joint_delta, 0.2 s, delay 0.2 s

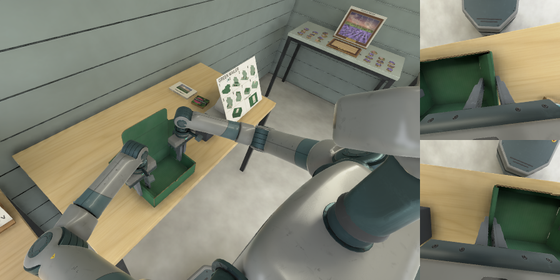R joints 48 23 -56 82 50 -97 34, 645 -163 41, 1 0 -100, -19 98 0, 9. L joints 52 21 -70 91 56 -91 74, 587 63 40, 1 -6 -100, -20 98 -6, 33. Torso joints 843. Base. Camera 109 258 910, 45 -52 -73, -63 -76 14

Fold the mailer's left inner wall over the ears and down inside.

R499499500497501502498491 L539460452461497418524467 B500500500
